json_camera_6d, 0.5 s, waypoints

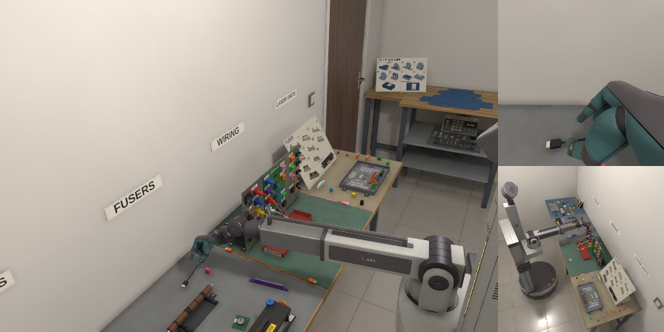R -212 368 1504, -43 90 -1, -68 -32 66, 11, tips 15 26 122, 15 69 123, 6 36 87, -8 32 78, -18 32 70. Base. Camera 1964, -6 -88 -47
{"arm": {"position": [-0.212, 0.368, 1.504], "rotation": [-0.595, -0.295, -0.747, -0.678, -0.315, 0.664], "gripper": 0.011, "thumb": [0.015, 0.026, 0.122], "index": [0.015, 0.069, 0.123], "middle": [0.006, 0.036, 0.087], "ring": [-0.008, 0.032, 0.078], "little": [-0.018, 0.032, 0.070]}, "base": [0.000, 0.000, 0.000]}

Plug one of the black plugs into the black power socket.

{"arm": {"position": [-0.246, 0.442, 1.508], "rotation": [-0.313, -0.212, -0.926, -0.932, -0.120, 0.342], "gripper": 0.012, "thumb": [0.015, 0.025, 0.122], "index": [0.015, 0.069, 0.123], "middle": [0.006, 0.036, 0.086], "ring": [-0.008, 0.031, 0.077], "little": [-0.018, 0.033, 0.071]}, "base": [0.000, 0.000, 0.000]}
